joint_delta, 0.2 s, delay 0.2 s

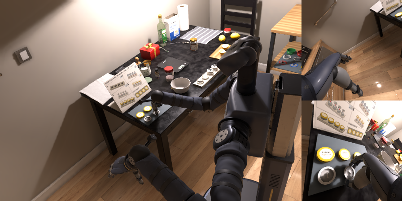R joints 34 12 -25 88 -13 -106 71, 599 -246 778, 0 0 -100, 52 -86 0, 43, tips 15 18 125, 24 76 125, 6 76 125, -10 41 64, -21 39 58. L joints 47 99 -31 121 93 -65 19, 431 400 1028, 0 0 -100, -99 17 0, 96, tips 15 12 123, 21 -106 124, 4 -106 125, -13 -107 122, -28 -104 102. Torso joints 618. Base. Camera -2 894 1875, 38 -69 -61, -92 -37 -15

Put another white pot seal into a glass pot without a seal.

R462591559622560463435498t500502500i500499500m500499500r500500500l500500499 L499501498500500502499500 T501 B500500500
